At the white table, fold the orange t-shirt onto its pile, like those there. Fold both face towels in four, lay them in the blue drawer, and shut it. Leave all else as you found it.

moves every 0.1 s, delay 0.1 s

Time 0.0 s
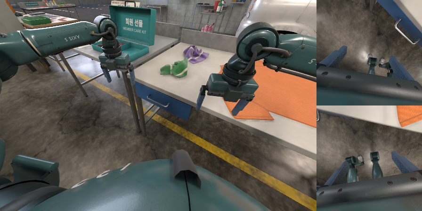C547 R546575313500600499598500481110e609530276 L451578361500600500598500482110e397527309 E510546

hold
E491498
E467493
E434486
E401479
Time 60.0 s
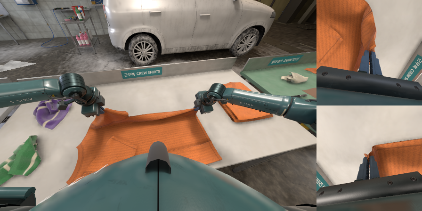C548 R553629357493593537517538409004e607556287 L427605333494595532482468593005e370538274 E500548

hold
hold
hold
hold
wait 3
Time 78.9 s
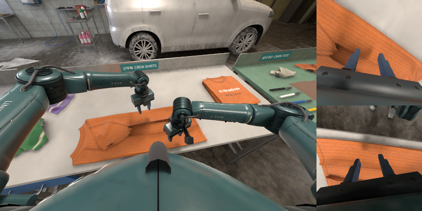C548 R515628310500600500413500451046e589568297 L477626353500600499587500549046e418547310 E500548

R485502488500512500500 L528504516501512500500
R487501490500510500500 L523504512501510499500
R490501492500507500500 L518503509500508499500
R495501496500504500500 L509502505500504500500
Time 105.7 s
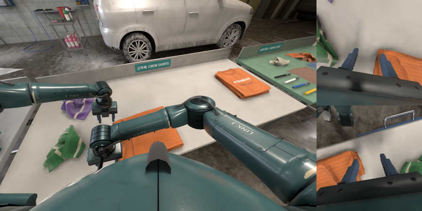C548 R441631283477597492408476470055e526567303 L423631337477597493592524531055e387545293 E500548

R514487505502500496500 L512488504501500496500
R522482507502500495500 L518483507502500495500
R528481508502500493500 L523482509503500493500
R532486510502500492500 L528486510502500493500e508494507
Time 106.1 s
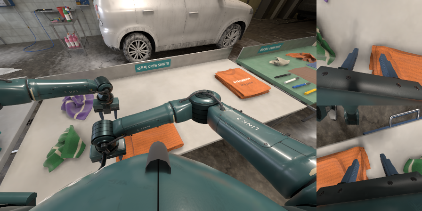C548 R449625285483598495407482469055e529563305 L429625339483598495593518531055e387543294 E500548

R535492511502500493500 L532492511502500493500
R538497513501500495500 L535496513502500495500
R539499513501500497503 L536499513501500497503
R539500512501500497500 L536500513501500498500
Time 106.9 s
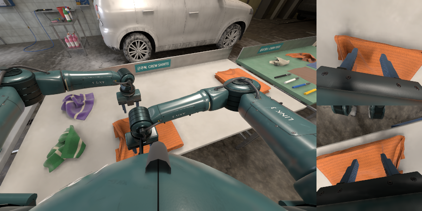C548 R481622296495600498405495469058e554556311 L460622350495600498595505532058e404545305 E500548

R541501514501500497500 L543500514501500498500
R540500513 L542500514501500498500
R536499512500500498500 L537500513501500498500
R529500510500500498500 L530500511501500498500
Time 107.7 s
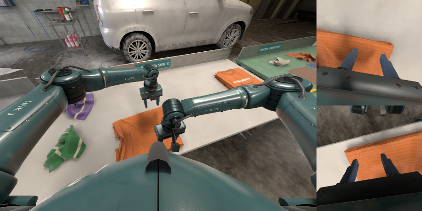C548 R506622304500600500405500469058e579551307 L486622358500600500595500532058e430549312 E500548

R500500500
hold
B502495500
B505488500
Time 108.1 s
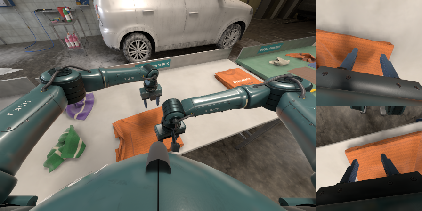C548 R507622304500600500405500469058e579551307 L486622358500600500595500532058e429549312 E500548

B508479500
B510474500
B512470500
B512471500
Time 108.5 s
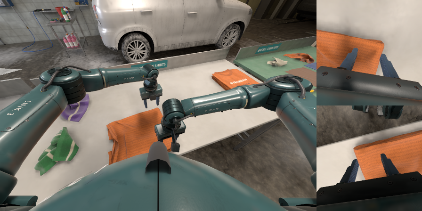C548 R506622304500600500405500469058e578551306 L486622358500600500595500532058e428549311 E500548

B510474500
B508480500
B505488500
hold
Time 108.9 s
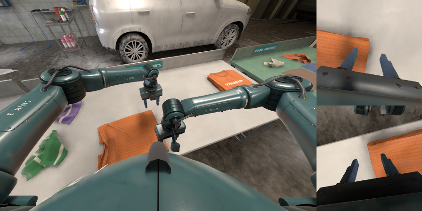C548 R506622304500600500405500469058e578551306 L486622358500600500595500532058e428549311 E500548

hold
hold
hold
hold
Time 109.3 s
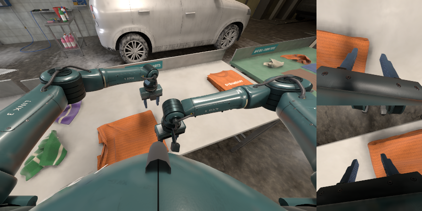C548 R507622304500600500405500469058e580551307 L486622358500600500595500532058e430549312 E500548

hold
hold
R499504499 L499504499
R497509499 L497509498
R496514498 L495515497
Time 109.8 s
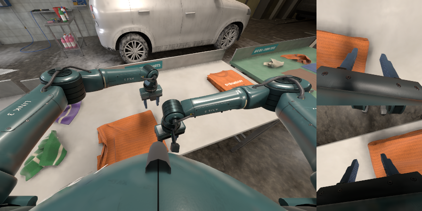C548 R506624304500600500405500469058e579552307 L486623358500600500595500532058e429549312 E500548

R495517497500500500496 L494517497
R494518497 L494518496
R495517498 L494518496
R496515497 L495515497
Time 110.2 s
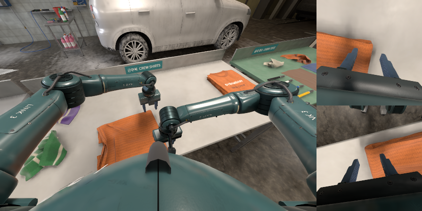C548 R504631303500600500405500469054e577556307 L483631357500600500595500532058e428553311 E500548

R497511498 L496511498
R498506499 L497506499
R499502500 L499502499
hold
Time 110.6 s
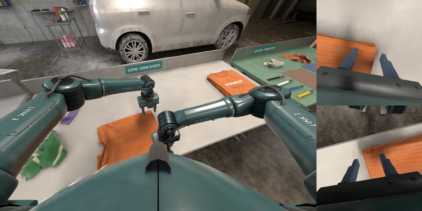C548 R503635302500600500405500469054e575559307 L482635356500600500595500532058e427555310 E500548

hold
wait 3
R500505500 L500504500
R500510500 L500509500
R500514500 L500513500
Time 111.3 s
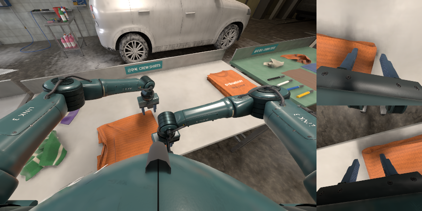C548 R503636302500600500405500469054e575560307 L482636356500600500595500532058e427555310 E500548

R500514500 L500513500
R500511500 L500510500
R500508500 L501507500
R500505500 L500505500
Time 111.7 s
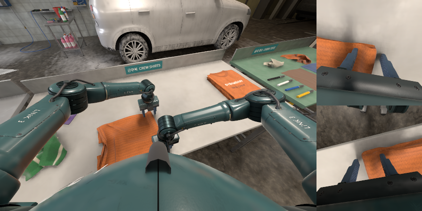C548 R503641302500600500405500469054e574563306 L482641356500600500595500532058e428558310 E500548

R500503500 L500504500
hold
hold
hold
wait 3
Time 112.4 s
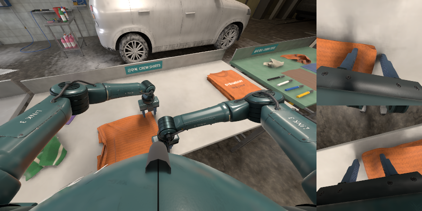C548 R503642302500600500405500469054e574563306 L482641356500600500595500532058e429559310 E500548

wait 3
R500501501500500500486 L500501500500500500485
hold
L500502500
R501502500500500499500
R501502500500500499487 L501502500500500499485
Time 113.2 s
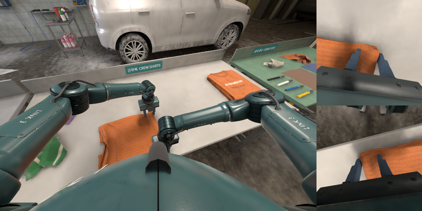C548 R503642302499600500405499469040e574563306 L482641356499600500595501532043e429559310 E500548

hold
hold
L500501500
R501501501500500499490 L500501500500500500490
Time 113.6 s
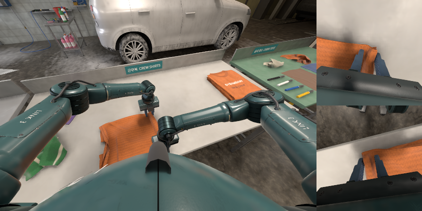C548 R503642302500600500405500469028e574564306 L482642356500600500595500532029e429559310 E500548

R501501501500500499490 L500502500500500500490
R501501500500500500494 L501502500500500499493
hold
hold
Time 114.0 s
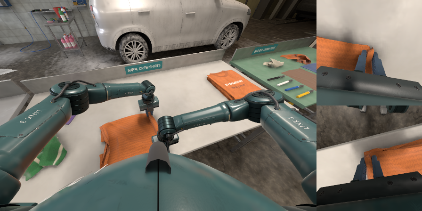C548 R503642302500600500405500469015e574563306 L482642356500600500595500532015e429559310 E500548

R500502500500500500492 L500502500500500500493
R500502500500500500492 L500501500500500500493
R501502500500500499495 L500501500500500500495
R501502500500500499495 L500502500500500500495
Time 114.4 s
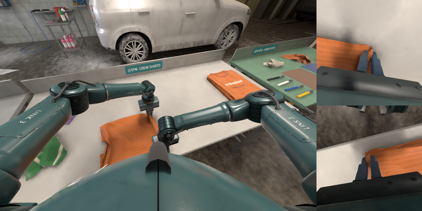C548 R503642302499600500405499469009e574563306 L482641356500600500595500532010e429559310 E500548

hold
hold
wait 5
R501497500 L499496500
R501491500 L498491500
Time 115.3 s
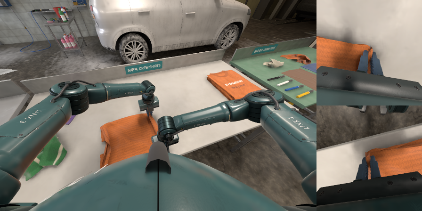C548 R503642302500600500405500469008e574563306 L482641356500600500595500532008e429559310 E500548

R499485499 L498485500
R498479498 L498479500
R497475499e499484505 L497475500
R497473499499499500500 L496473499
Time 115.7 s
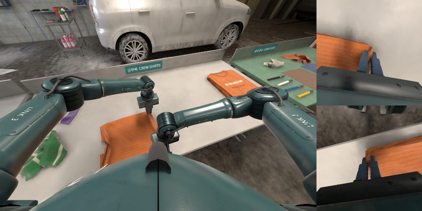C548 R502634302500600501405500469007e574560306 L481634355500600501595500532008e426555310 E500548

R496472499 L496473499
R496472499500499500500 L495473499499499500500
R495473499 L494472499
R494473499500499500500 L494472500500499500500
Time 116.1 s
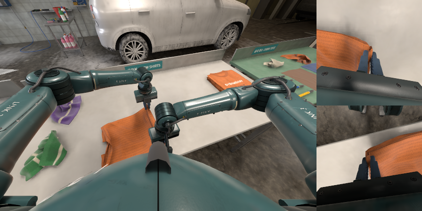C548 R500622301500600500405500467007e574554308 L479622355500600500595500532008e422549310 E500548

R493473499 L493473500
R494472500500499500500 L493472500500499500500
R495473501 L492472501
R495473501500499500500 L493473500500499500500
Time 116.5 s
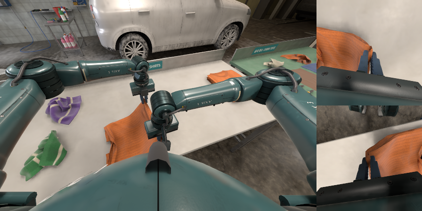C548 R498610302500600500406500466007e572548310 L476610355500600500594500533008e417543310 E500548

R496473502500498500500 L493473501
R497473502 L494472501500499500500
R498473503500498499500 L494472501500497500500
R499472503500496499500 L494472501500496499500
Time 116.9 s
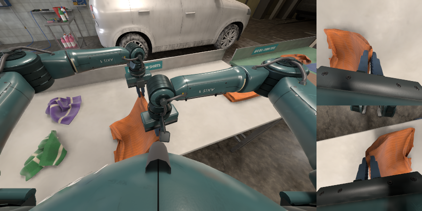C548 R496599302500600500407500465007e570542311 L473598355500600500594500535008e414537309 E500548

R500471504500495499500 L494471501500495499500
R502470504500495499500 L495470502501495499500
R502470505501496498500 L495470502501495499500
R502471506501496498500 L495470502500495499500
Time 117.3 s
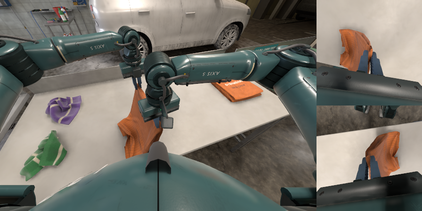C548 R496586304501600501409502458007e570535311 L470585356501600501591498541008e411531308 E500548

R503471506500495499500 L495471502501495499500
R504472506500495499500 L495473502501496499500
R504474507501495499500 L495474502500496498500
R503476507501495499500e499483497 L495475503500495498500
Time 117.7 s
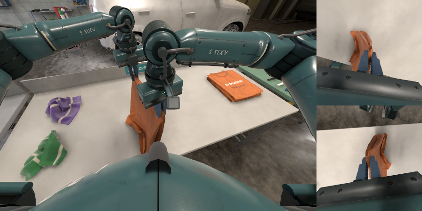C548 R498573307503600502412504452007e570528310 L468573357503600502588496547008e410526307 E500548

R503478508501495498500e502477495 L496478503501494499500
R504480509502493498500e501475494 L496480502502493498500e497488496
R506481510502492497500e502479494 L496481502503492497500
R507482511503491497500e502479493 L496482503503491497500
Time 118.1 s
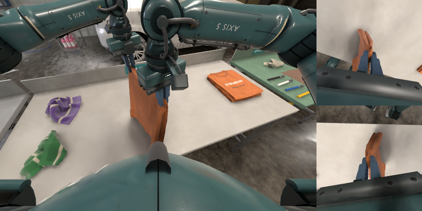C548 R499564311505600504417507444007e570519308 L466563358506600504583493556008e409521305 E500548

R507483513503491497500e503481493 L496483504503491497500
R508483514503491497500e503483493 L496483504503491497500
R509483515503491496500e503482492 L496483503503491497500
R510484515504491496500e504482491 L496484503503491497500
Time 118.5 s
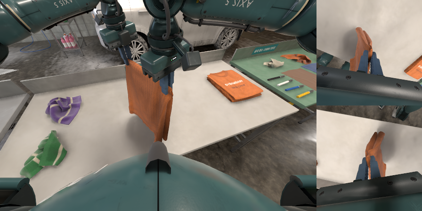C548 R503556317509599509426513434007e571511305 L465556359509599510574486566008e406518303 E500548

R510486515504491497500e505488493 L496486503504490497500
R511487516503491497500e505493495 L497487503504490497500
R511488517503491496500e504491494 L498489502503491496500
R510490517503490496500e504487492 L498490502503491496500
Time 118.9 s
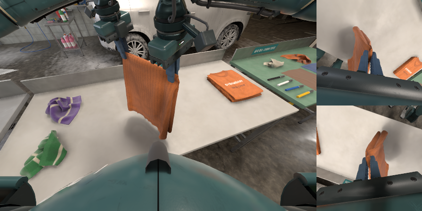C548 R507550323512598516436520426007e573505302 L463550361512598516563480575008e404515301 E500548

R508492516504490497500e504491494 L498492502503491497500
R508493516504491497500e505496496 L499493502504491497500
R508495517504491498500 L500495502504491498500
R508495517504491499500 L500496502504491498500
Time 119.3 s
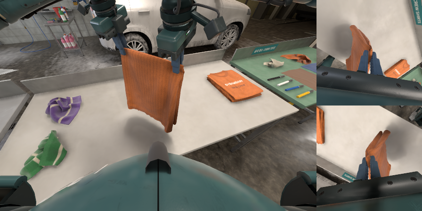C548 R511547331514596523449527419007e575502300 L463547361514596523552473581008e402514300 E500548

R507496517505491499500 L500496501504491499500
R507496517505491498500 L500496501505490499500
R507496517505491498500 L500496501505491498500
R507496517505490499500 L500496501505491498500
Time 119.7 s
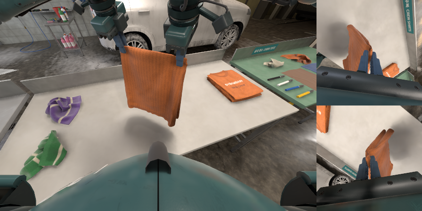C548 R514545338513594531460534415007e578502299 L463545362512594531539466586008e400513298 E500548

R506496517505490499500 L501496502505491499500
R506496518504491498500 L502497501504491499500
R506497518504491498500 L501497501504491498500
R506497518505491499500 L501497501505491498500
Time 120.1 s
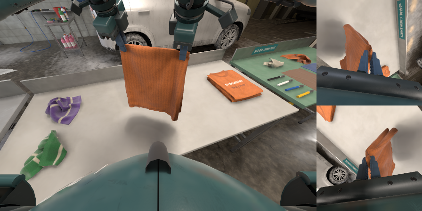C548 R517544345510592538472539412007e581504299 L463544363510592538529461587008e399512298 E500548

R506497518505491499500 L501497501505491499500
R506497519505491499500 L502497500505491499500
R506498519505491498500 L502498500504491499500
R506498519505491498500 L502498500504491498500
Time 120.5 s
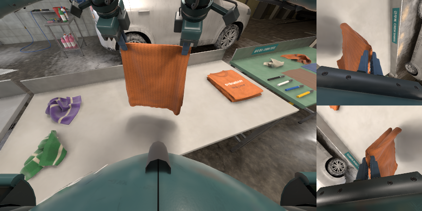C548 R520543354506589546486546413007e584506298 L464542363506588546514453587007e399511297 E500548

R505498518504491499500 L503498500504491498500
R504498515504492499500 L503499500504492499500
R503499512503494499500 L503499500503494500500
R503499509503496500500 L502499500503496499500
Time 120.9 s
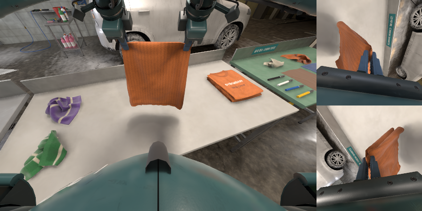C548 R522542361501586552498552414007e586508298 L465542363501586552503448586007e400510297 E500548

R502499505502498500500
L499500500500499500500
R499500500
L500500500
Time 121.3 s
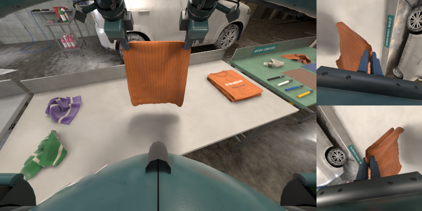C548 R523542363500585553500553415007e587509298 L465542363500585553500447585007e401509297 E500548

hold
hold
hold
hold
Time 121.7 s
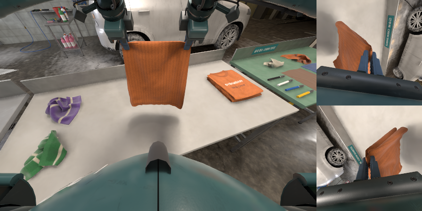C548 R523542363500585553500553415007e587509298 L465542363500585553500447585007e401509297 E500548

hold
hold
hold
hold
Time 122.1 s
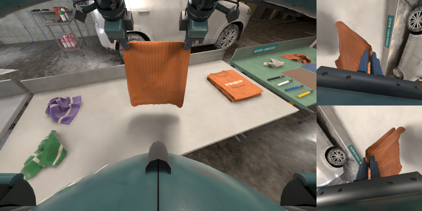C548 R523542363500585553500553415007e587509298 L465542363500585553500447585007e401509297 E500548

hold
hold
hold
hold
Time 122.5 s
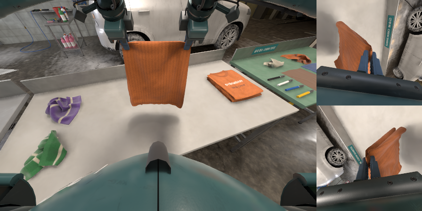C548 R523542363500585553500553415007e587509298 L465542363500585553500447585007e401509297 E500548

hold
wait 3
B500499500
B501497501
B501495501
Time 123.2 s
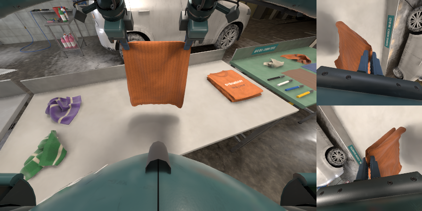C548 R523542363500585553500553415007e587509298 L465542363500585553500447585007e401509297 E500548

B501493502
B502491502
B503489502
B503487503
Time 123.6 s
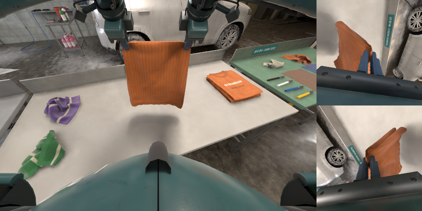C548 R523542363500585553500553415007e586509298 L465542363500585553500447585007e400509297 E500548

B503485503
B503483504
B504481504
B504480504
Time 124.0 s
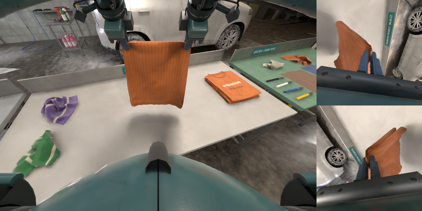C548 R523542363500585553500553415007e586509298 L465542363500585553500447585007e400509297 E500548

B505478505
B505477505
B505475506
B505473506
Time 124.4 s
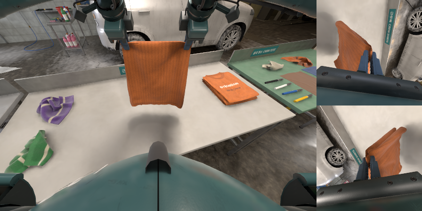C548 R523542363500585553500553415007e586509298 L465542363500585553500447585007e400509297 E500548

B506472506
B507471506
B507469507
B507467507
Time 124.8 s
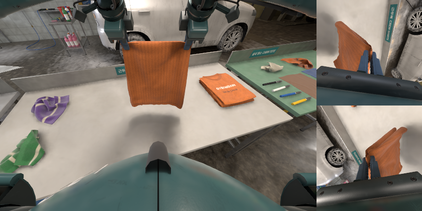C548 R523542363500585553500553415007e585509297 L465542363500585553500447585007e399509297 E500548

B507467507
B507466507
B508465508
B508463509
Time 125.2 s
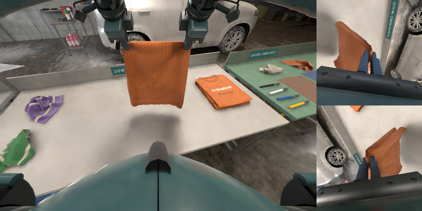C548 R523542363500585553500553415007e585509297 L465542363500585553500447585007e399509297 E500548

B508463508
B508462508
B508461508
B508460509
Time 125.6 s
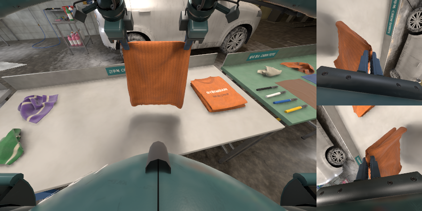C548 R523542363500585553500553415007e585509297 L465542363500585553500447585007e399509297 E500548

B509460509
B509460509
B509460509
B509460509
